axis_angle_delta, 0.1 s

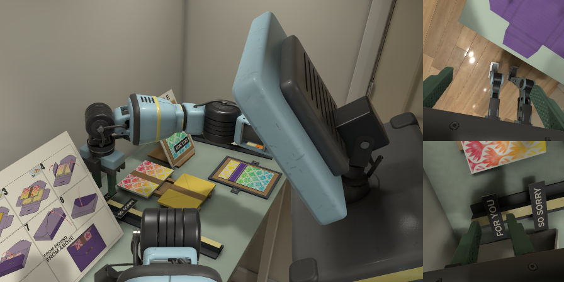R 675 -285 64, 0 0 -100, -94 33 0, 37. L 382 202 208, 0 0 -100, 0 -100 0, 110. Base. Camera 299 577 795, 9 -84 -53, -99 -15 6

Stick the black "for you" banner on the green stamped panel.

right position: 0.0 0.2 -0.2; rotation: 0.00 -0.03 1.00 0.5
left position: 0.0 0.0 0.0
base: 0.0 0.0 0.0
